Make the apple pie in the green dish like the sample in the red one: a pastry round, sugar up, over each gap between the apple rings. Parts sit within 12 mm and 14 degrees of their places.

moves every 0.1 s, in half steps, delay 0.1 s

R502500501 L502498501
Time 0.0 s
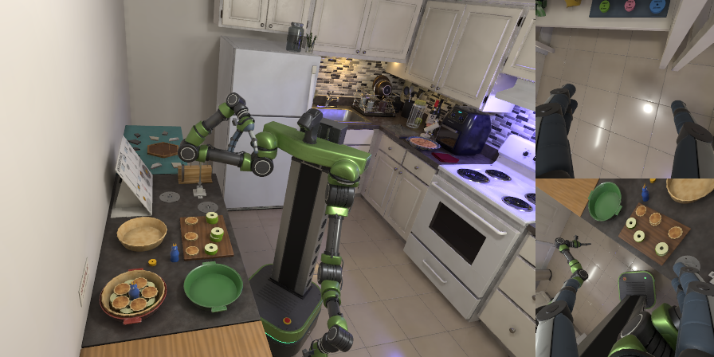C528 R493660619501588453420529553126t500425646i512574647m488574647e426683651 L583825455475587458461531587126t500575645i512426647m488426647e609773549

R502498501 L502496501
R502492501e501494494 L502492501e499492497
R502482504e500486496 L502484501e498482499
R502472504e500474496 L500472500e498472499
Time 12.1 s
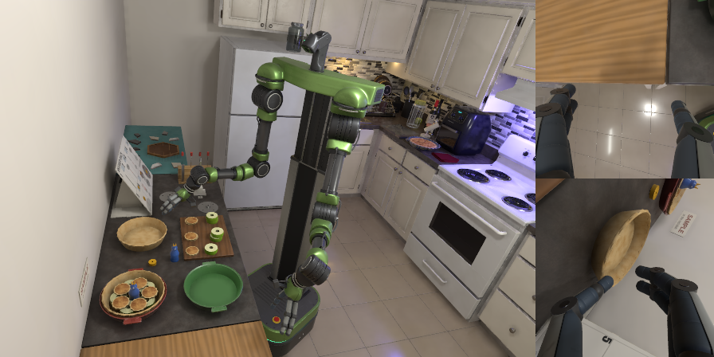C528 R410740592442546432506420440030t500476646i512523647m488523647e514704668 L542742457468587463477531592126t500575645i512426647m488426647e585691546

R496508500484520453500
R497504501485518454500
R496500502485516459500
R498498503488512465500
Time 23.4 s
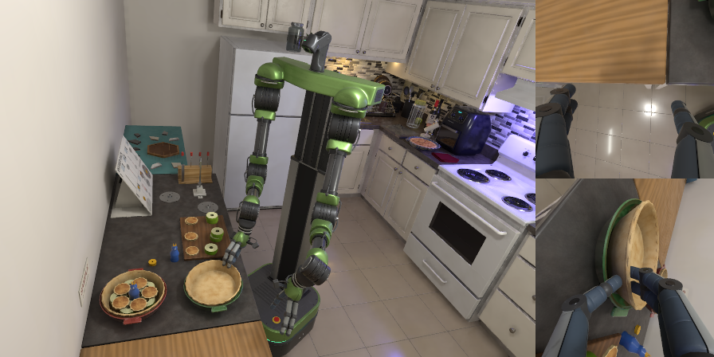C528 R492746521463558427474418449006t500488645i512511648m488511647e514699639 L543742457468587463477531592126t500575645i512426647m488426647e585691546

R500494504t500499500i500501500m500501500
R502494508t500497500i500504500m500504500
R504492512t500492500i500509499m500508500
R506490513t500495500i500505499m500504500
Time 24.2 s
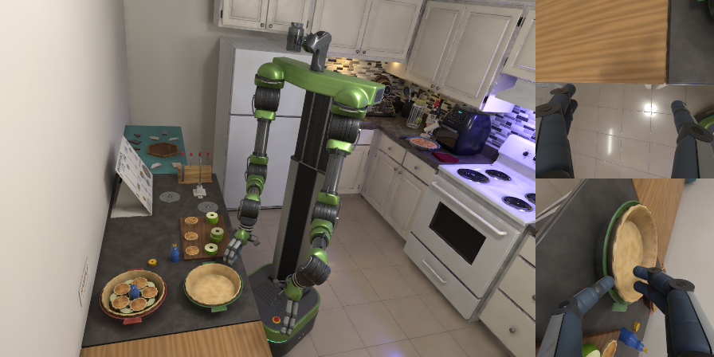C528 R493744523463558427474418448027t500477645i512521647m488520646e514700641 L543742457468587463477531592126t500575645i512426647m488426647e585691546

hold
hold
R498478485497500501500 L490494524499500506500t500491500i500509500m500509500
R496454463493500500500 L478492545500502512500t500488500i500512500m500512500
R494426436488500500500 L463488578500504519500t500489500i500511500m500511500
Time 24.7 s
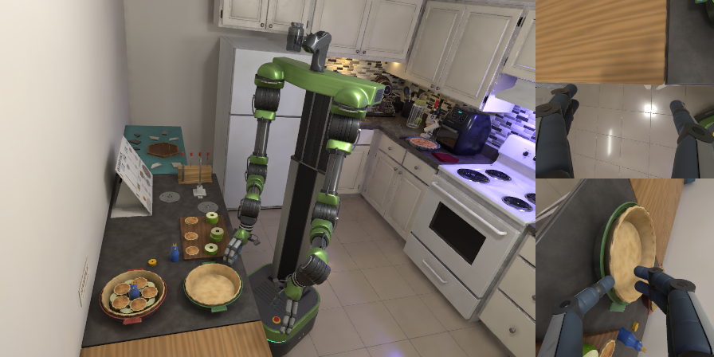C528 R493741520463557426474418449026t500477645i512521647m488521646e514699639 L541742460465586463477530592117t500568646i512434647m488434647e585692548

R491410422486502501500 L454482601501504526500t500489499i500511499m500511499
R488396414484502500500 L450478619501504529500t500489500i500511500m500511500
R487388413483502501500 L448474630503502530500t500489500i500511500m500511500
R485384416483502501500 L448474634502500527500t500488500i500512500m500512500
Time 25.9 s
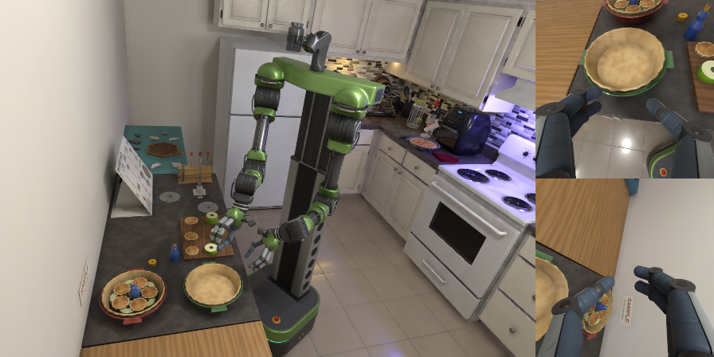C528 R482688483459537417474408472026t500477645i512521647m488521646e510681607 L513733518437569465466515593063t500540645i512460646m488460646e596704593

R445374456487508502500 L418492621504500516500
R436376462490510501500 L420496622504504516500
R430378470490510501500 L421498625502506515500
R420384478493510500500 L421504625501508514500
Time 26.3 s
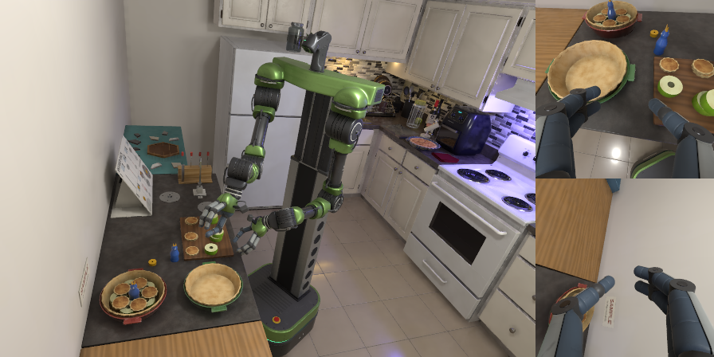C528 R471665474454531417473406480026t500477645i512521647m488521646e504667595 L497731540430564467465509593066t500542645i512459647m488459647e605703601

R409390485495512501500 L422508626499510513500
R396400494497514501500 L427518626497512512500
R384416503500518500500 L430526626496512511500
R375442514507518497500 L434534619492514509500
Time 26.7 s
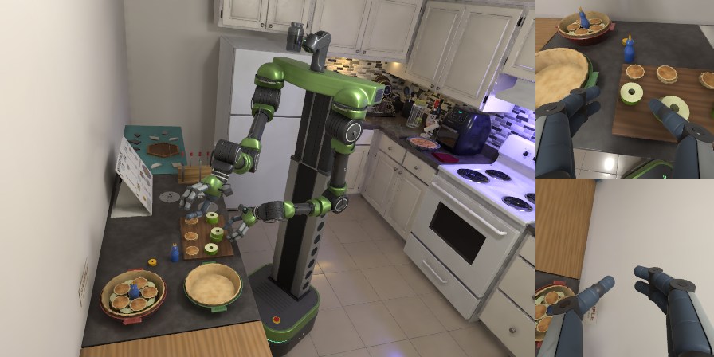C528 R455648472447529420472405484026t500477645i512521647m488521646e497655588 L485734561425559471469508595066t500542645i512459647m488459647e609703600

R372472524514520497500 L439538610489514507500
R382514534520518493500 L450538587488514504500
R399550540527516490500 L463532566489512503500
R432570536527512490500 L479520539492508502500
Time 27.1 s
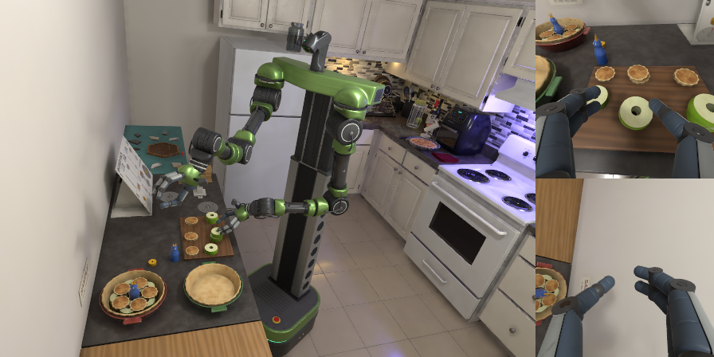C528 R437647476441537428468408479026t500478645i512521647m488521646e490647587 L477739575421555472475512596066t500542645i512459647m488459647e609703597

R462568529524508491500
R487548518 L498502508
hold
R501508505503500499500
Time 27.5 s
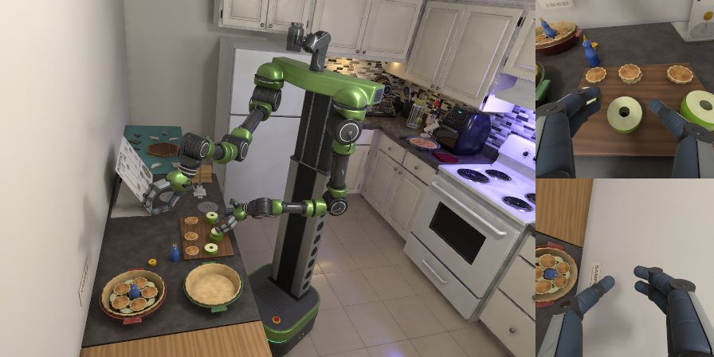C528 R430658480440548436462412469026t500478645i512521647m488521646e485645587 L475741578420553473477515596066t500542645i512459647m488459647e608703596

hold
hold
R501498503
hold
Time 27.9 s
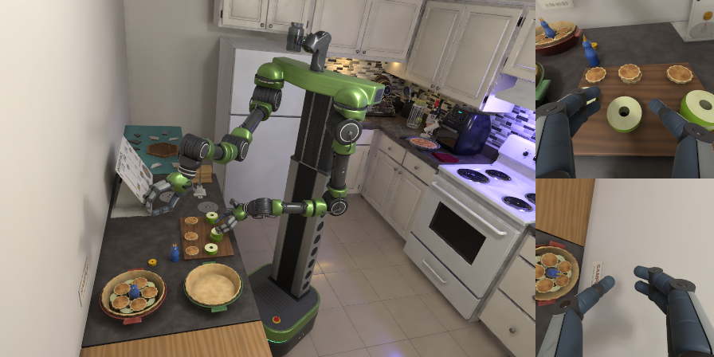C528 R430658480440548436462413469026t500478645i512521647m488521646e485644587 L475741578420553473477515596066t500542645i512459647m488459647e608703596

R503498502
L502498504
hold
R502498504
hold
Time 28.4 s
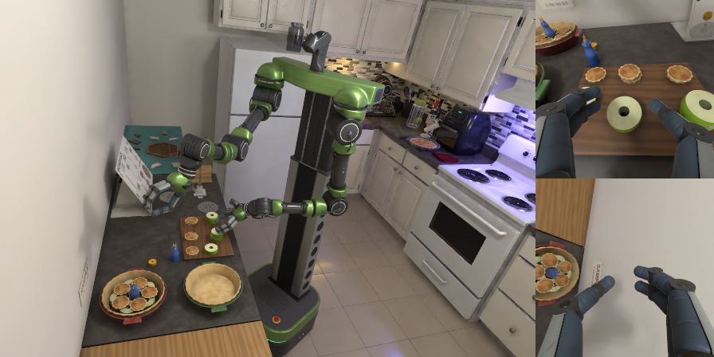C528 R430658480440548436462413469026t500478645i512521647m488521646e485644587 L475741578420553473477515596066t500542645i512459647m488459647e608703596

hold
L497516501
L497534501t500496500i500504500m500504500
L498544499t500488500i500512500m500512500
L500540500t500488500
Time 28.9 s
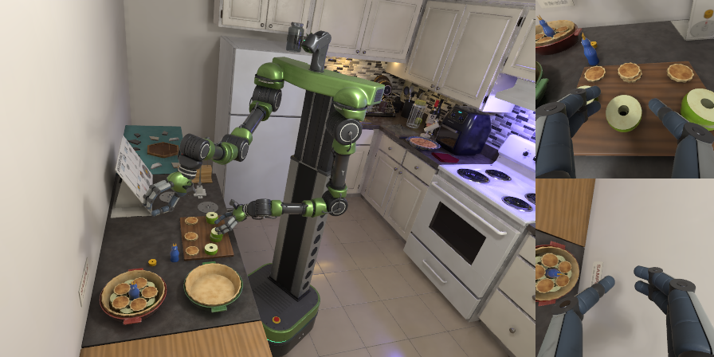C528 R430658480440548436462413469026t500478645i512521647m488521646e485645587 L475744578420553473477515596063t500541645i512460647m488460647e607703595

L500528500t500497500i500502500m500502500
L501516503t500496499i500501499m500503499
Lt500493499i500502499m500506499
Lt500493499
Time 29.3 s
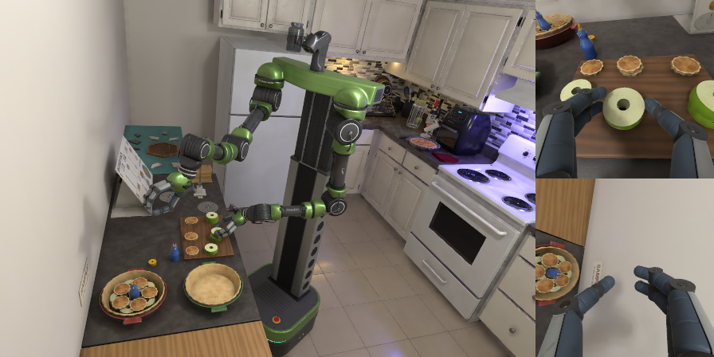C528 R430658480440548436462413469026t500478645i512521647m488521646e485645587 L474748578420553473477515596051t500534645i512467646m488464647e607703595

Lt500492499i500505500m500510499
Lt500492499i500505500m500511499
hold
Lm500512498
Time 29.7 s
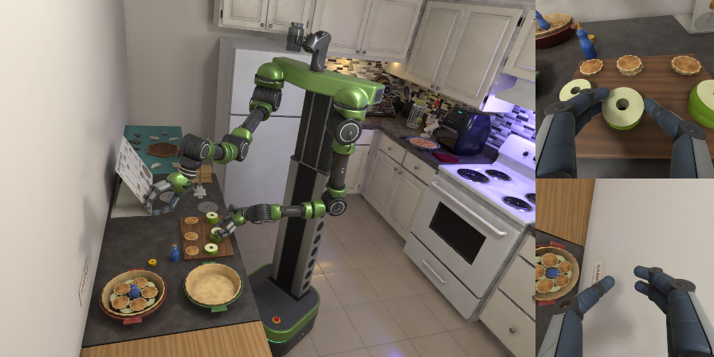C528 R430658480440548436462413469026t500478645i512521647m488521646e485645587 L474748578420553473477515596047t500533645i512473646m488464647e607703595

L501490498
L501472491
L500458469
L496452437
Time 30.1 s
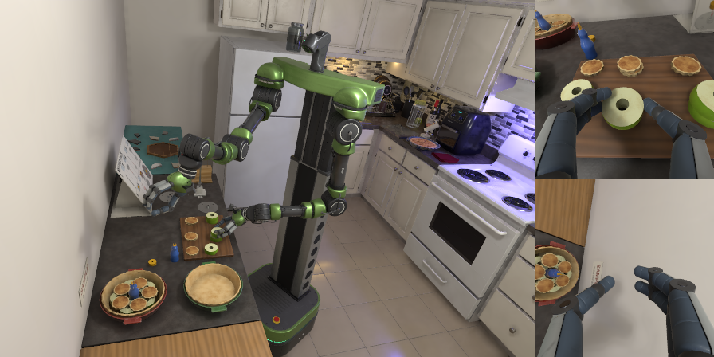C528 R430658480440548436462413469026t500478645i512521647m488521646e485645587 L474747578420554473477515596046t500532645i512474646m488464647e607703595

L494460405
L491468383
L490478373500498500500
L490486368
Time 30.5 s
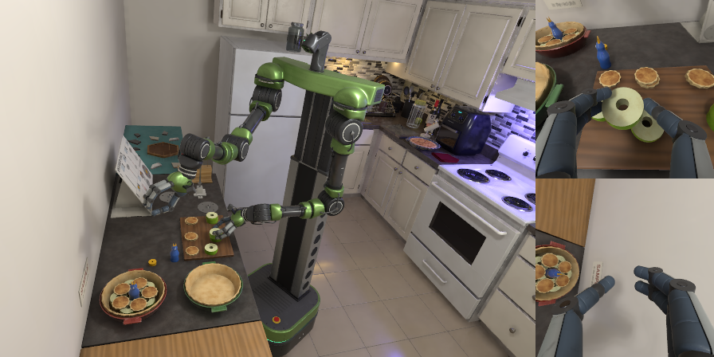C528 R430658480440548436462413469026t500478645i512521647m488521646e485645587 L473740562420554473478514596046t500532645i512474646m488464647e600704595

L492492369
L493496368
L492500369
L492504369
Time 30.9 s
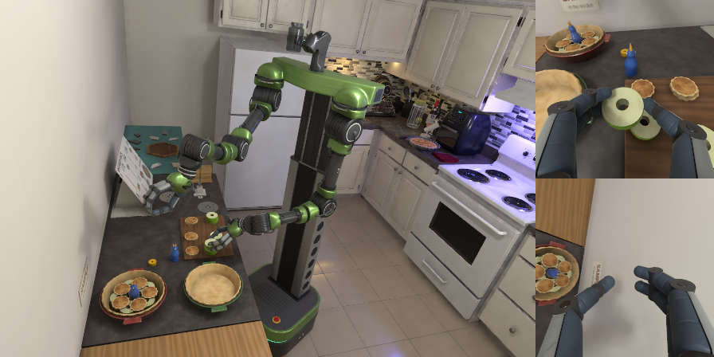C528 R430658480440548436462413469026t500478645i512521647m488521646e485645587 L471739540420553473477514596046t500532645i512474646m488464647e589704588

L492508369
L492512369
L492516369
L492522372
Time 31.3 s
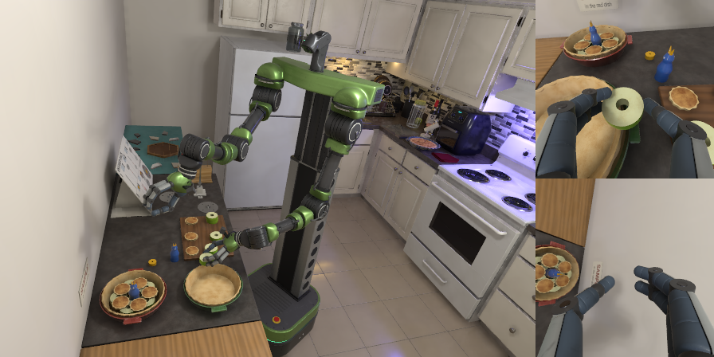C528 R430658480440548436462413469026t500478645i512521647m488521646e485645587 L470741520420553473477514596046t500532645i512474646m488464647e581702579

L495526388
L495526411
L497522442
L499512471
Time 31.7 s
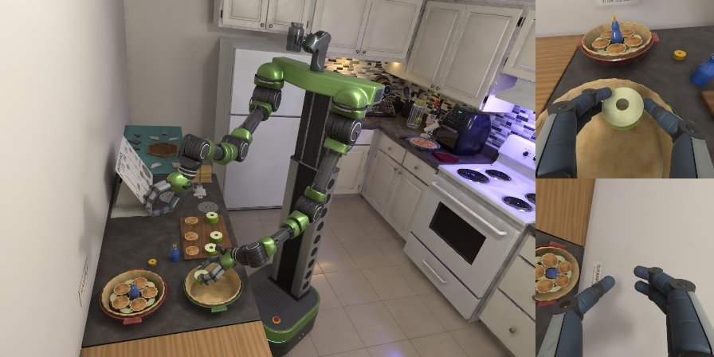C528 R430658480440548436462413469026t500478645i512521647m488521646e485645587 L468746499420553473477514596046t500532645i512474646m488464647e571695562

L501504491
hold
hold
hold
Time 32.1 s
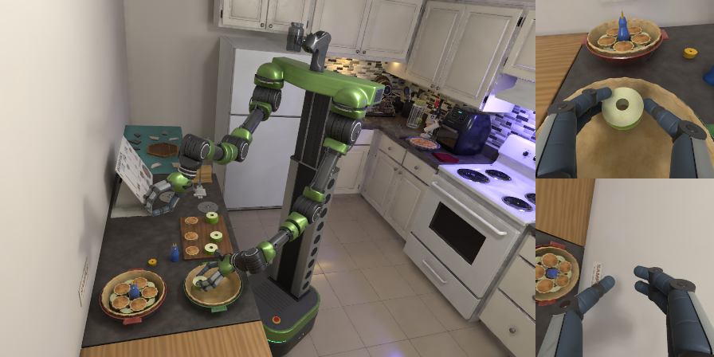C528 R430658480440548436462413469026t500478645i512521647m488521646e485645587 L468747496420553473477514596046t500532645i512474646m488464647e570695561

L498514499
L498530496
L499538497
L500536500t500494499m500509499
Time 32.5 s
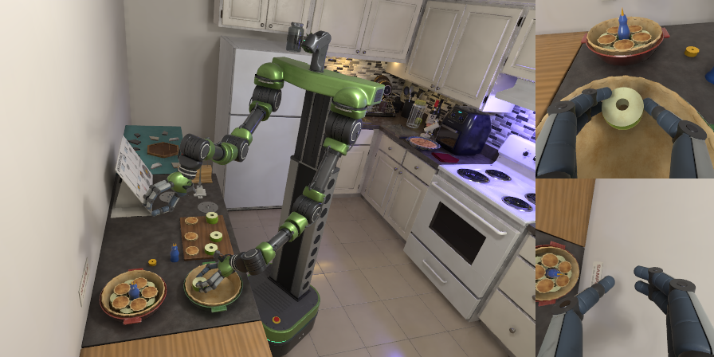C528 R430658480440548436462413469026t500478645i512521647m488521646e485645587 L468749496420554472477515596046t500532645i512474646m488464647e569694560

L501524503t500498500m500503500
Lt500501500i500499500m500499500
Lt500502500i500497500m500498500
Lt500504500i500496500m500497500
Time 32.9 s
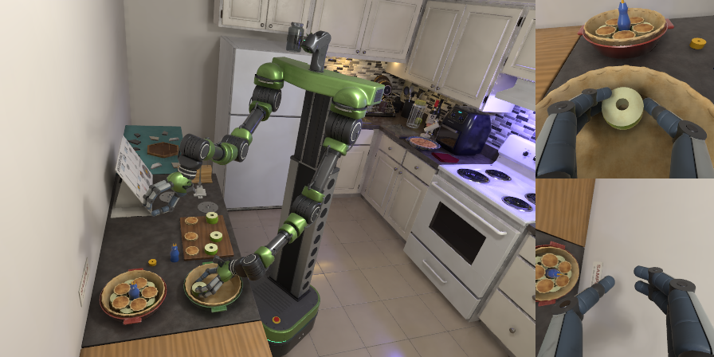C528 R430658480440548436462413469026t500478645i512521647m488521646e485645587 L468754495420553472477515596047t500533645i512474646m488463647e568693558

L501498503t500504500i500495500m500496500
Lt500504500i500491500
Lt500503500i500492500m500499499
Lm500502499
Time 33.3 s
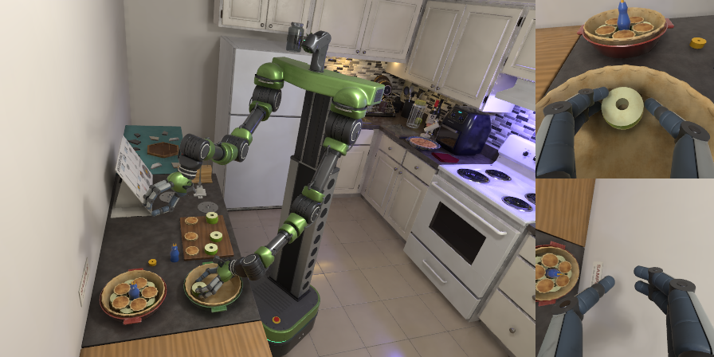C528 R430658480440548436462413469026t500478645i512521647m488521646e485645587 L468754495420554472477515596057t500538645i512467646m488459647e568693558

Li500496500
Lm500502500
hold
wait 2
L500478504501498498500t500503500i500497500m500497500
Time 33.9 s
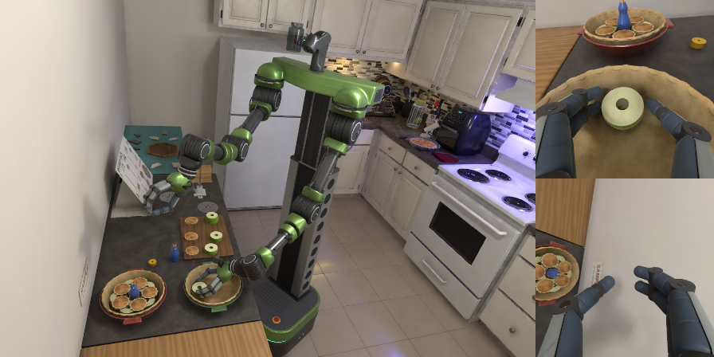C528 R430658480440548436462413469026t500478645i512521647m488521646e485645587 L468754495420554472477515596060t500539645i512462646m488462646e568693558

L500456507502496497500
L498434520509490489500
L500424535514484480500
L498424557518478474500
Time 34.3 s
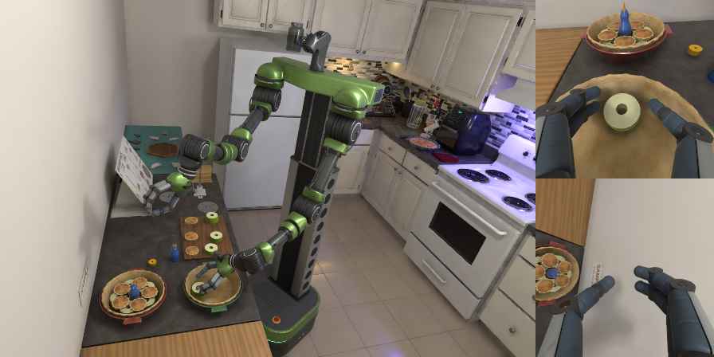C528 R430658480440548436462413469026t500478645i512521647m488521646e485645587 L468746498424559471473512596065t500541645i512459646m488459646e570695562

L500434574520476470500
L500450591523474469500
L500466598523474469500
L499484604523474469500
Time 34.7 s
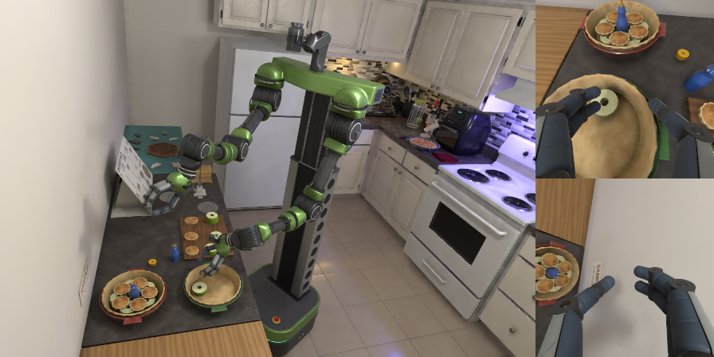C528 R430658480440548436462413469026t500478645i512521647m488521646e485645587 L468738509438573470463507593065t500541645i512459646m488459646e572698569

L500496605523474469500
L500506605523474469500
L500514602524474468500
L500520602524474468500
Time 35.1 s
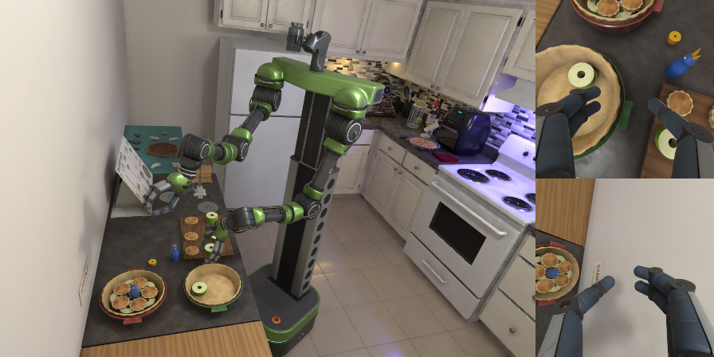C528 R430658480440548436462413469026t500478645i512521647m488521646e485645587 L469737526457586472450503587065t500541645i512459646m488459646e572699575

L498524601524474468500
L499528599523474469500
L499532595522474471500
L501530580520478475500
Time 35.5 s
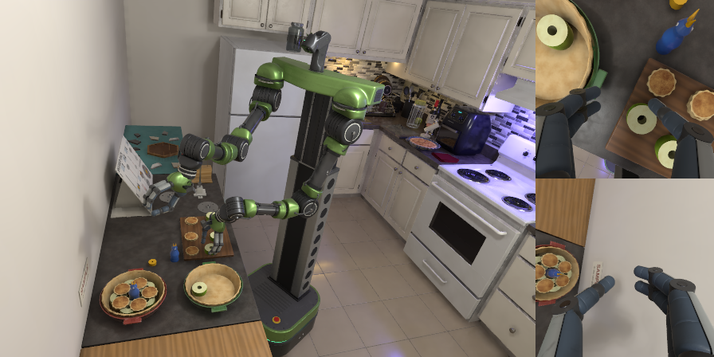C528 R430658480440548436462413469026t500478645i512521647m488521646e485645587 L469742542477595479438502578065t500542645i512459646m488459646e569699579

L501524561516484481500
L501514538510490487500
hold
hold
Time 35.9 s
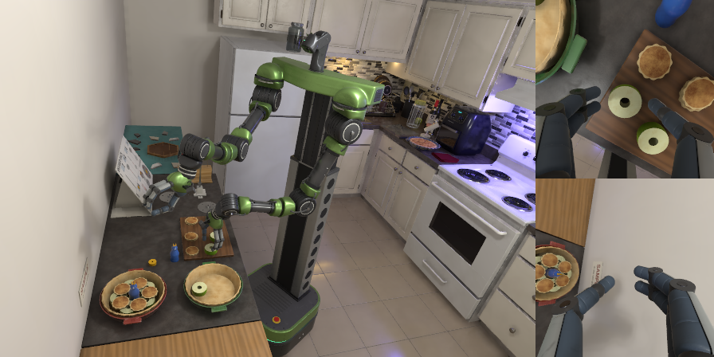C528 R430658480440548436462413469026t500478645i512521647m488521646e485645587 L469746552490598486431503573065t500542645i512459646m488459646e566699581

hold
hold
L502518501
L502536501
L502544501
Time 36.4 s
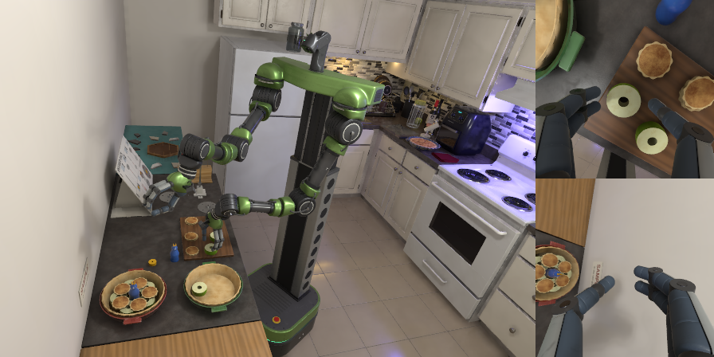C528 R430658480440548436462413469026t500478645i512521647m488521646e485645587 L469749552490599486431503572065t500542645i512459646m488459646e566699581

L502538501
L502524501
hold
L501504503
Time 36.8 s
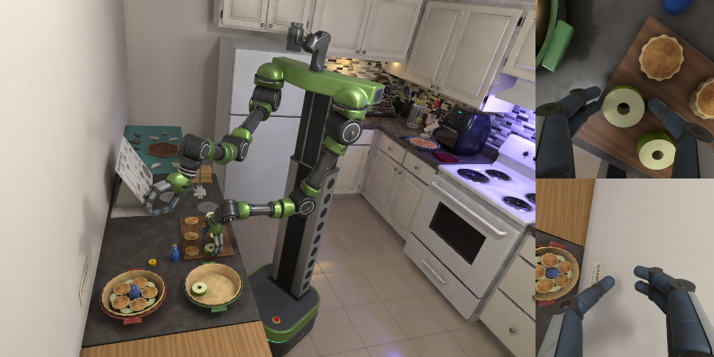C528 R430658480440548436462413469026t500478645i512521647m488521646e485645587 L469754552490599486431503572065t500542645i512459646m488459646e567699581

Lt500496500i500504500m500504500
Lt500488500i500512500m500512500
Lt500492500i500508500m500508500
Lt500496500i500503500m500503500
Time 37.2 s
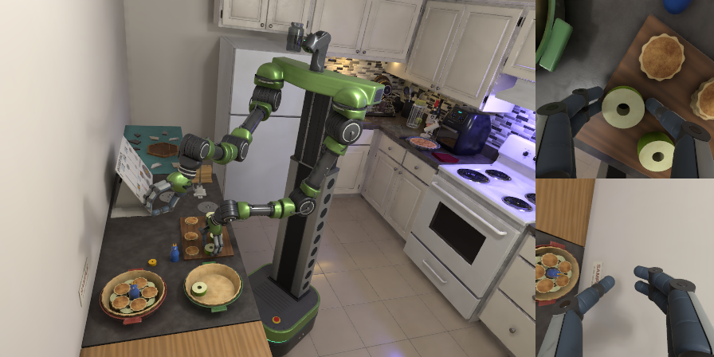C528 R430658480440548436462413469026t500478645i512521647m488521646e485645587 L469754552490599486431503572054t500536645i512465646m488465647e567699581

Lt500495499i500502500m500504499
Lt500493499i500504500m500507499
hold
Lt500491499i500506500m500510499
hold
Lt500491498i500505499
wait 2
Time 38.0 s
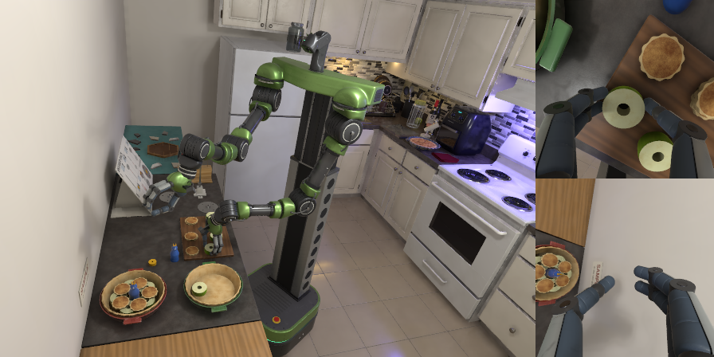C528 R430658480440548436462413469026t500478645i512521647m488521646e485645587 L469754552490599486431503572049t500533645i512469647m488465647e567699581

L500482496500496500500
L503466488500490500500
L503454467499478502500
L507456449500466500500
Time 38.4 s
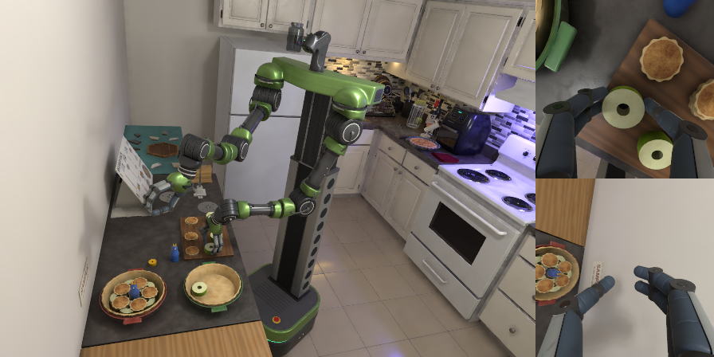C528 R430658480440548436462413469026t500478645i512521647m488521646e485645587 L469751551490599486429503570049t500533645i512469646m488465647e567699580

L509460433500456500500
L510464425500452500500
L510466420499450502500
L510470420498450499500
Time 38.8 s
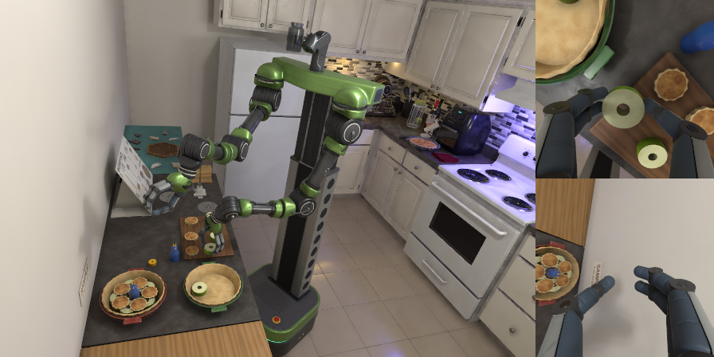C528 R430658480440548436462413469026t500478645i512521647m488521646e485645587 L470745540494599484414503551049t500533645i512469646m488465647e566698578

L511474418498450499500
L510480417498450499500
L511488416499448502500
L510498417499448502500
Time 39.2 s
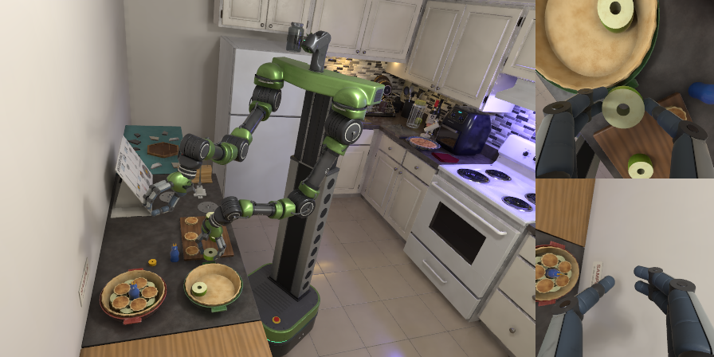C528 R430658480440548436462413469026t500478645i512521647m488521646e485645587 L472741527499599483404503528049t500533645i512469646m488465647e564697575

L510512420499450502500
L511526427498452499500
L508534444498458499500
L505534464498468499500
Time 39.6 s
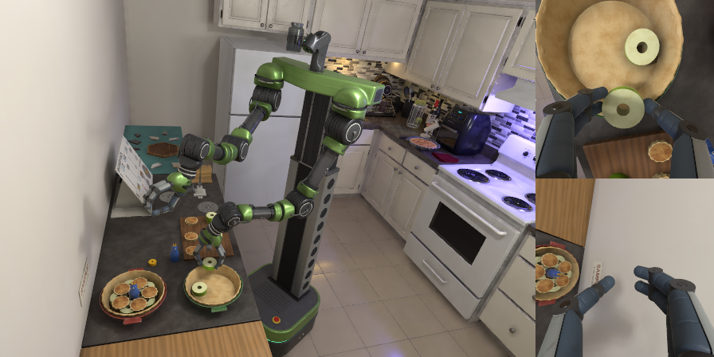C528 R430658480440548436462413469026t500478645i512521647m488521646e485645587 L474744512504599484400503495049t500533645i512469646m488465647e561694570

L504524481497480501500
hold
hold
hold
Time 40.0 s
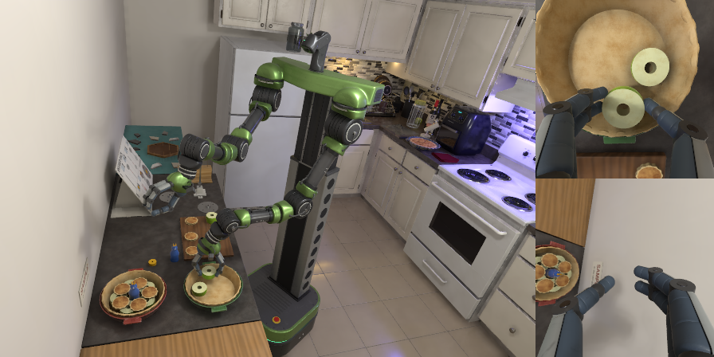C528 R430658480440548436462413469026t500478645i512521647m488521646e485645587 L474748508506598483401503484049t500533645i512469646m488465647e560694569

L501498503500500500500
hold
L501500503500496500500
L502504501500490500500
L502512501500486500500
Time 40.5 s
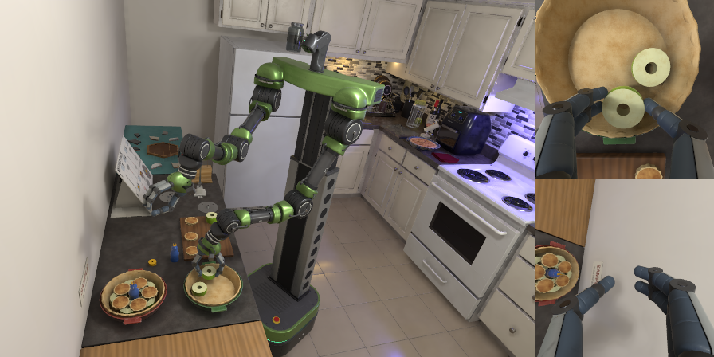C528 R430658480440548436462413469026t500478645i512521647m488521646e485645587 L474748508506598483401503483049t500533645i512469646m488465647e560694569

L500524500
L497532498500494500500
L495534497
L497526498t500496499i500503499m500505499
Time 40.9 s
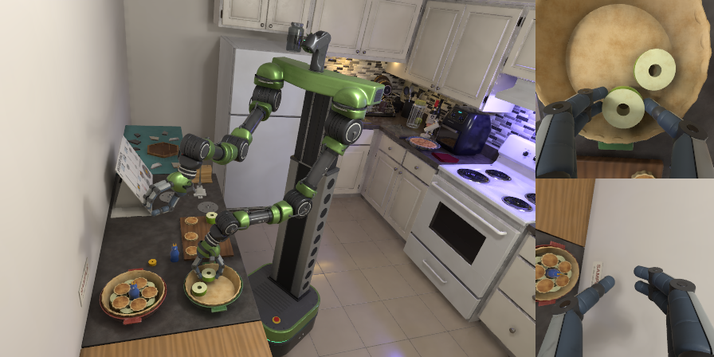C528 R430658480440548436462413469026t500478645i512521647m488521646e485645587 L474751508507598484403503477049t500533645i512469646m488465647e560694569

L498514499t500501500i500501500m500501500
Lt500501500i500498500m500498500
Lt500502500i500497500m500497500
Lt500503500i500495500m500496500
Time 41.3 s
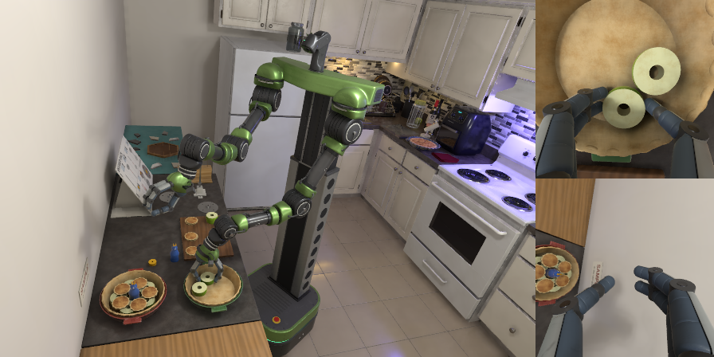C528 R430658480440548436462413469026t500478645i512521647m488521646e485645587 L473755507507598484403503477052t500535645i512468646m488464647e559693569

Lt500503500
Lt500503500i500496500
Lm500501500
Lm500501500
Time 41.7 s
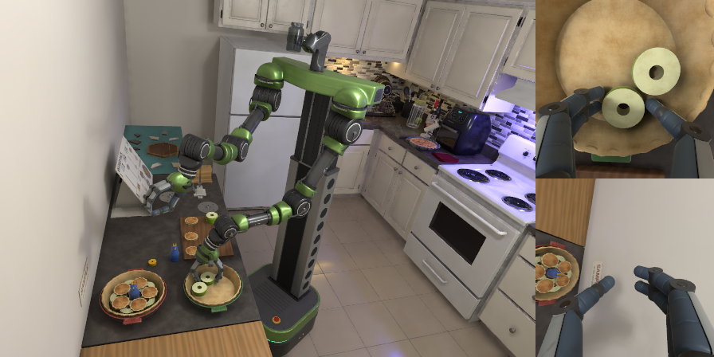C528 R430658480440548436462413469026t500478645i512521647m488521646e485645587 L473755507507598484403503477059t500538645i512463646m488461647e559693569

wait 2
L501476505500502500500t500504501i500496501m500498500
L501452510500506500500
L499426532497520501500t500503500i500497500
L500416558497532501500
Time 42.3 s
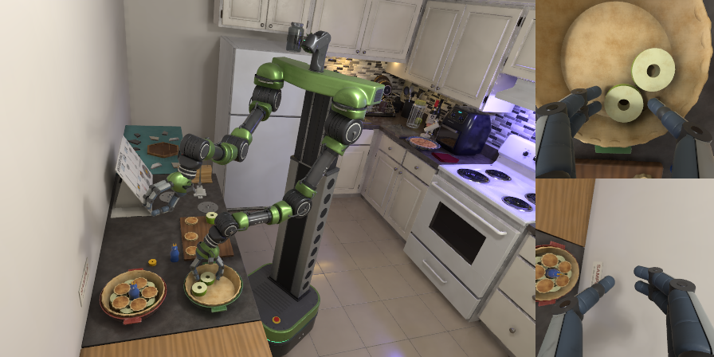C528 R430658480440548436462413469026t500478645i512521647m488521646e485645587 L473749509506598483402503481065t500542646i512459647m488460647e560694569

L500422591496542500500m500499500
L500438614496546500500
L500462628496548500500
L499480634496550500500
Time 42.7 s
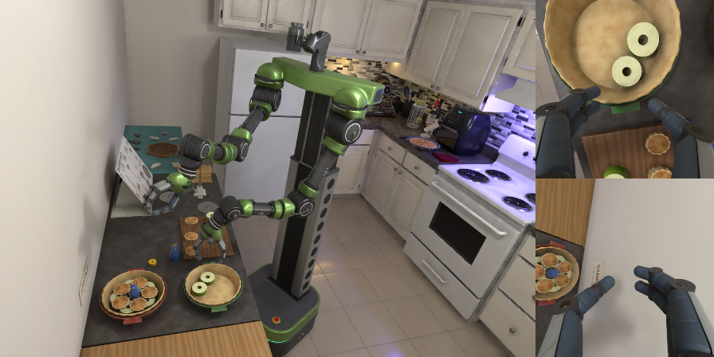C528 R430658480440548436462413469026t500478645i512521647m488521646e485645587 L473738523502598480400502502066t500542645i512459647m488459647e564696574

L500496637496550500500
L499508639497550501500
L500518637497550501500
L498524636497548501500
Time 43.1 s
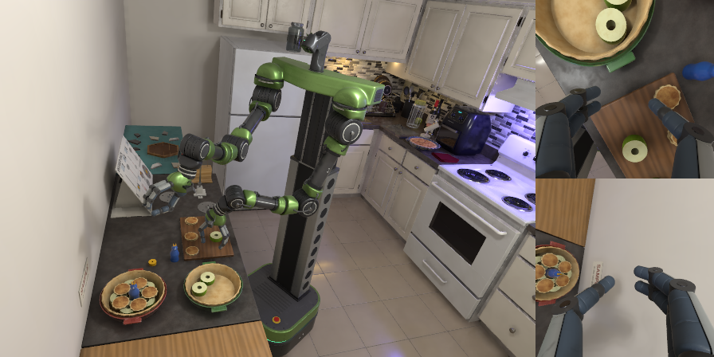C528 R430658480440548436462413469026t500478645i512521647m488521646e485645587 L473738548495597477406503534066t500542645i512459647m488459647e572701584

L499530634496548500500
L499534630496548500500
L500534609497542501500
L503528585498532499500
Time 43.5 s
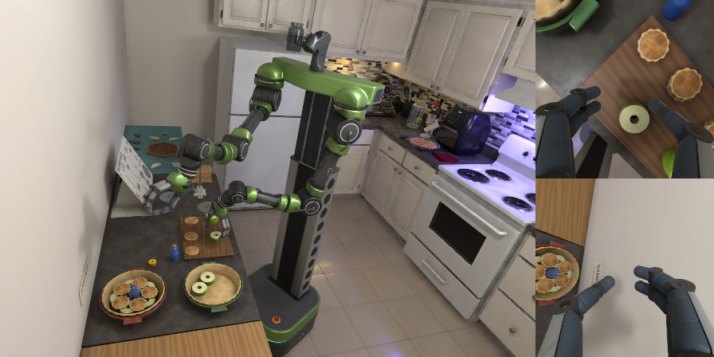C528 R430658480440548436462413469026t500478645i512521647m488521646e485645587 L472744569489597477418504558066t500542645i512459647m488459647e577702589

L502518552500520500500
hold
hold
hold
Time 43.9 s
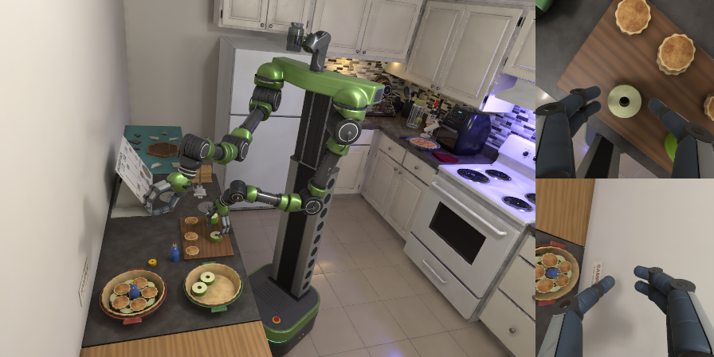C528 R430658480440548436462413469026t500478645i512521647m488521646e485645587 L472746575487597478424505565066t500542645i512459647m488459647e578702590

hold
L501518503
L501536503
L501544503
L501540503
